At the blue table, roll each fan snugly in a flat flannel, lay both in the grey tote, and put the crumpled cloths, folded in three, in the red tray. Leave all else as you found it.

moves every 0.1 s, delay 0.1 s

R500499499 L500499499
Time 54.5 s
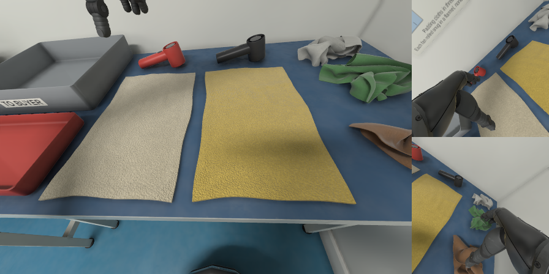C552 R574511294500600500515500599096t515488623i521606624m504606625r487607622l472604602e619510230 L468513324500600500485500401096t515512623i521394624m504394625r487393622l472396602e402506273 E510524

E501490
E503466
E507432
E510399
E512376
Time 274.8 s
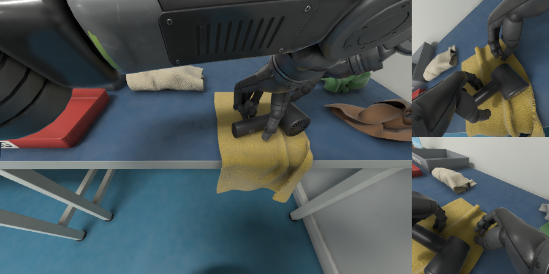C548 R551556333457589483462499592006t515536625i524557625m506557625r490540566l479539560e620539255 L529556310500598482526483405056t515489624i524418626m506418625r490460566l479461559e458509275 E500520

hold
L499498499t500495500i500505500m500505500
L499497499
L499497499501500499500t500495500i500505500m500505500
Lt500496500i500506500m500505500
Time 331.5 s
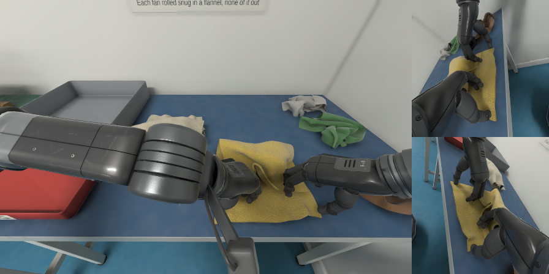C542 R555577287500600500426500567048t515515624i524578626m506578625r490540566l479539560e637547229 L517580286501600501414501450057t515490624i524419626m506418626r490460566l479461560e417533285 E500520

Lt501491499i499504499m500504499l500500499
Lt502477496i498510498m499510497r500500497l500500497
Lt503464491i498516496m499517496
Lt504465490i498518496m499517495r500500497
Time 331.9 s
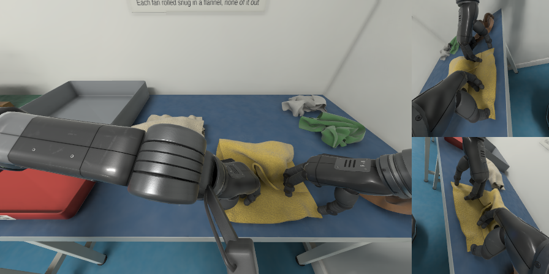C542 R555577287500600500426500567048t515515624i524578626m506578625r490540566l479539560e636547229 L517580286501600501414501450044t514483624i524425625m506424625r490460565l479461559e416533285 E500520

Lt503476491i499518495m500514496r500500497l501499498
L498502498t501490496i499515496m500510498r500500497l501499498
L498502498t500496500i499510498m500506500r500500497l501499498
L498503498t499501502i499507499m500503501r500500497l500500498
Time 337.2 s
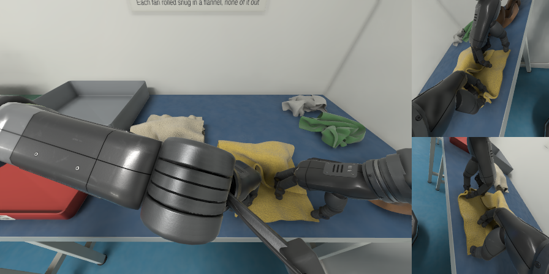C542 R551580286500600500423500564056t515511624i524582626m506582625r490540566l479539560e636547232 L518579286499600500433500426000t516458622i529447625m502447624r490457556l478458551e424528285 E500520

R499504498
Ri500501500
hold
hold
Ri501502500
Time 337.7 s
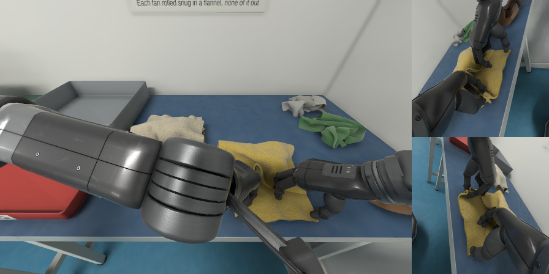C542 R551580287500600501423499564056t515511624i524582625m506582625r490540566l479539560e636547232 L518579286499600500433500426000t516458622i529447625m502447624r490457556l478458551e424528286 E500520

Rt501501501
Rm500501501
hold
Rt501501500
L501498499
L504498497
Ri501502500 L506499496
L507499496
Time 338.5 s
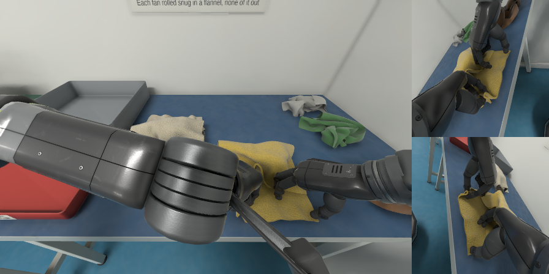C542 R551580287500600501423499564056t515511625i524582625m506582625r490540566l479539560e636547232 L519578285499600500433500426000t516458622i529447625m502447624r490457556l478458551e425528286 E500520

L507499496
R499503499i500502500 L507499496e508496501
L505499497
Ri500503500m500502500
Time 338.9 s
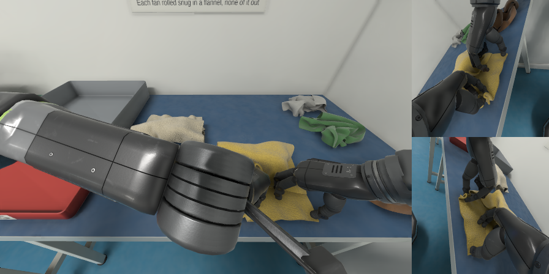C542 R551580287500600501423500564056t515511625i524582625m506582625r490540566l479539560e636547232 L522578284499600500433500426000t515458622i529447625m502447624r490457556l478458551e428527286 E500520

Rt502502499 L500499499
Rt502502500
Rt502502500m500502501
Rt501504500i500498500m500498501
Rt500509500i500491500m500492500
Rt500512500i500488500m500488500
R500503498t500512500i500488500m500488500
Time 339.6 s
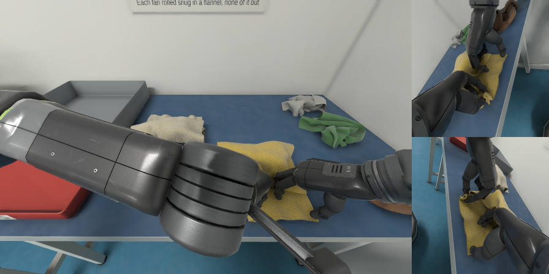C542 R551580287500600501423499564054t515512624i524581625m506581625r490540566l479539560e636547232 L522578284499600500433500426000t515458622i529447625m502447624r490457556l478458551e429526286 E500520

Rt501508499i500497499m500497499
Rt502523495i499491498m500491497r500500497l500501498
Rt503535490i498485496m499485495l501500497
Rt504535489i498484496m499484495r500500497l501500497
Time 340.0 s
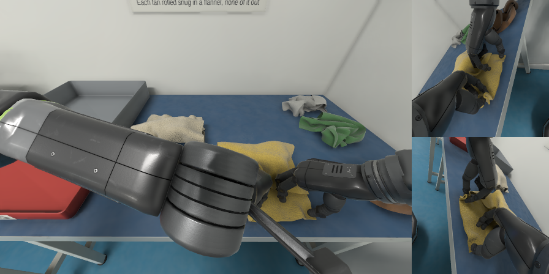C542 R551580286500600500423500564039t515519624i524572625m506574624r490540565l479539559e636547232 L522578284499600500433500426000t515458622i529447625m502447624r490457556l478458551e429526286 E500520

Rt503523491i498485496m499487496r500500497l501500497
R500501498t501509497i499488497m500492498r500500497
R500502498t501505500i499490499m500494500r500500497l500500498
R500503498t500501501i500492499m500496500r500500497l500500498
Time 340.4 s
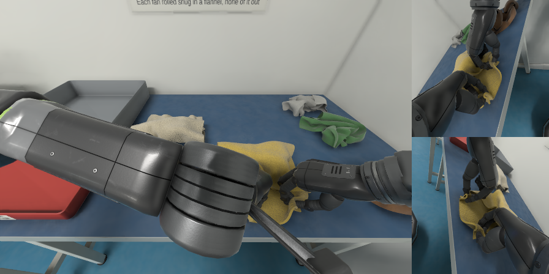C542 R551581286500600500423499564002t517545618i522563623m506561622r490540561l479539556e636547232 L522578284499600500433500426000t516458622i529447625m502447624r490457556l478458551e429526286 E500520

Rt499498502i500494499m500498500l500501498
Rt499496502i500495499m500498500r500501497l500501498
Rt499495503i500496500m500499501l500501498
Rt499494502i500497500m500500501l500501499
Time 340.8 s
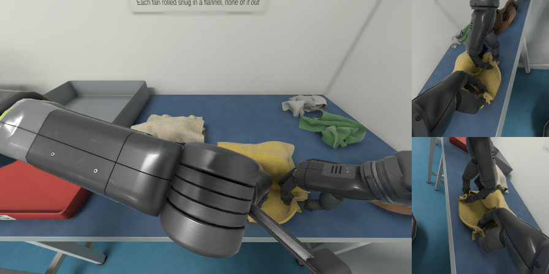C542 R551581287499600501423499564005t516541621i523562624m506560623r490540558l479540553e636547232 L522578284499600500433500426000t516458622i529447625m502447624r490457556l478458551e429526286 E500520

Rt499495502m500501501r499502500l500501500
Rt499495502r499501502l500500502
Ri501498500r500500503
Rt499495501r500499503l501499503
Rr500499503l501499503
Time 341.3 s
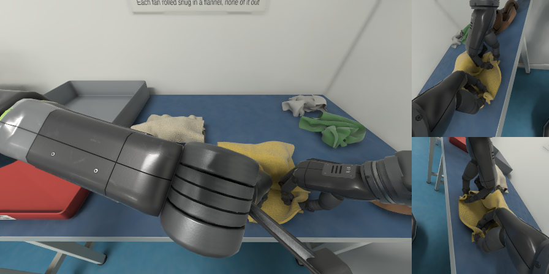C542 R551580287499600501423499564008t516538623i523561625m506560624r490542559l478541553e636547232 L522578284499600500433500426000t516458622i529447625m502447624r490457556l478458551e429526286 E500520

Rt499495501r500500503
R500504497t500504499i499494499m500497499r500500502
R500503497499499499500t501516494i498488497m500492497r500500499
R500502497t503527488i497483494m500486494r500500497l500501498
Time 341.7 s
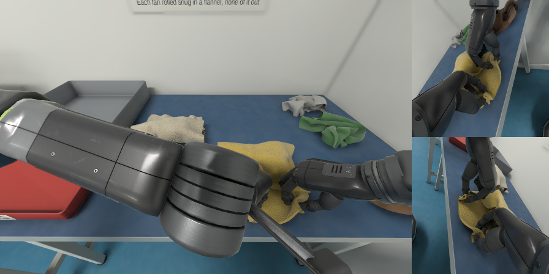C542 R551580287499600501423499564009t516537623i524561625m506560624r490541562l479540556e636547232 L522578284499600500433500426000t516458622i529447625m502447624r490457556l478458551e429526286 E500520

Rt503525487i497482493
Rt503524488i498482493m499487494r500500497l501501498
Rt503524488r500501497l500501498
Rt503525488l500501498
